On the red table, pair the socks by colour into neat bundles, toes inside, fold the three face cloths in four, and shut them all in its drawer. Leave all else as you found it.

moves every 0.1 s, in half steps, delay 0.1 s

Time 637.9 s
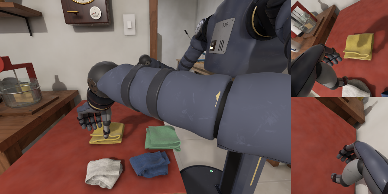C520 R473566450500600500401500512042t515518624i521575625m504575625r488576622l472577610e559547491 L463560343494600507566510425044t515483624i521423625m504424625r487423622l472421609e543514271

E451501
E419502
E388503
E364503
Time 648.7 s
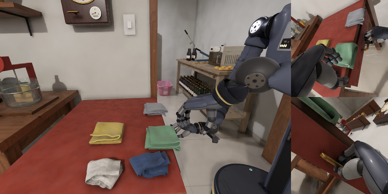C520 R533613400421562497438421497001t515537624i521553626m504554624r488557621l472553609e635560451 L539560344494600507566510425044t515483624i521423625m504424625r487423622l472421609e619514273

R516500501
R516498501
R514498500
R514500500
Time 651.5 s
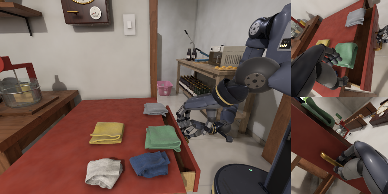C520 R551613401421562497439421497001t515537624i521553626m504554624r488557621l472553609e648563457 L539560344494600507566510425044t515483624i521423625m504424625r487423622l472421609e619514273

R514500500
R514500500
R514500500
R516500501
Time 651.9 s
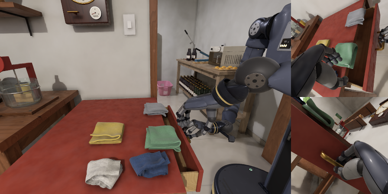C520 R553613401421562497439421497001t515537624i521553626m504554624r488557621l472553609e650563458 L539560344494600507566510425044t515483624i521423625m504424625r487423622l472421609e619514273

R516500503
R516500503
R514500500
R514500500
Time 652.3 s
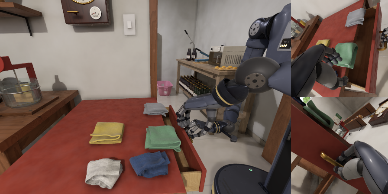C520 R555613401421562497439421497001t515537624i521553626m504554624r488557621l472553609e651563459 L539560344494600507566510425044t515483624i521423625m504424625r487423622l472421609e619514273

R514500500
R516500501
R516500503
R516500503
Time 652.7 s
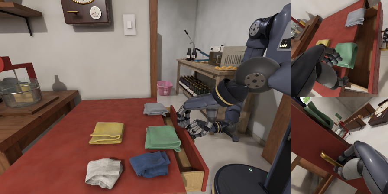C520 R558613401421562497439421497001t515537624i521553626m504554624r488557621l472553609e654563460 L539560344494600507566510425044t515483624i521423625m504424625r487423622l472421609e619514273

R514500500
R514500500
R514500502
R516500503
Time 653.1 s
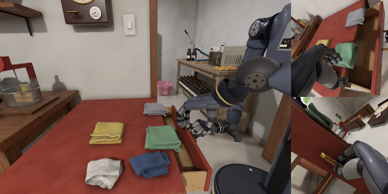C520 R561613401421562497439421497001t515537624i521553626m504554624r488557621l472553609e655563460 L539560344494600507566510425044t515483624i521423625m504424625r487423622l472421609e619514273

R516500503
R514500502
R514500502
R514500502
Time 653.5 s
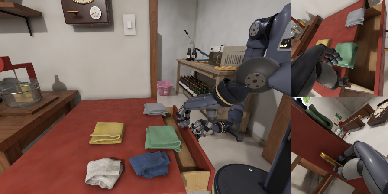C520 R563613402421562497438421497001t515537624i521553626m504554624r488557621l472553609e657563461 L539560344494600507566510425044t515483624i521423625m504424625r487423622l472421609e619514273

R516500503
R516500503
R514500502
R514500502
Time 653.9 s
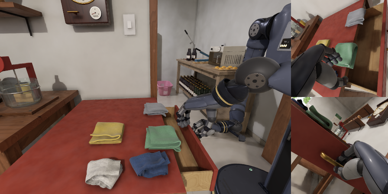C520 R566613402421562497438421497001t515537624i521553626m504554624r488557621l472553609e658563462 L539560344494600507566510425044t515483624i521423625m504424625r487423622l472421609e619514273

R514500502
R514500502
R514500502
R516500503
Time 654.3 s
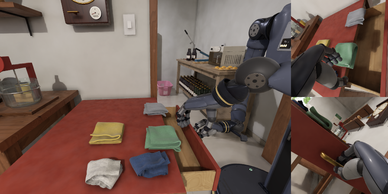C520 R568613402421562497439421497001t515537624i521553626m504554624r488557621l472553609e660562462 L539560344494600507566510425044t515483624i521423625m504424625r487423622l472421609e619514273

R516500503
R514500502
R514500502
R514500502
